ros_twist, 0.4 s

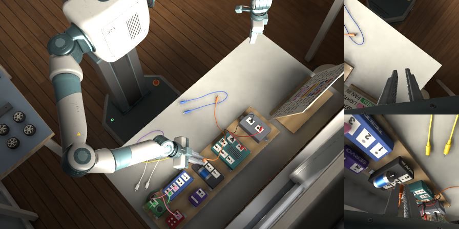R 655 -88 94, 42 42 -80, -70 71 0, 11. L 424 478 212, 0 0 -100, -70 71 0, 21. Base. Camera 937 -374 1589, -33 21 -92, 68 73 -7

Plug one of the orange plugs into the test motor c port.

right_twist: {linear: {x: 0.000, y: 0.003, z: -0.013}, angular: {x: 0.00, y: 0.00, z: 0.00}}
right_gripper: {position: 0.000}
left_twist: {linear: {x: 0.000, y: 0.000, z: 0.000}, angular: {x: 0.00, y: 0.00, z: 0.00}}
left_gripper: {position: 0.021}
cmd_vel: {linear: {x: 0.000, y: 0.000}, angular: {z: 0.000}}
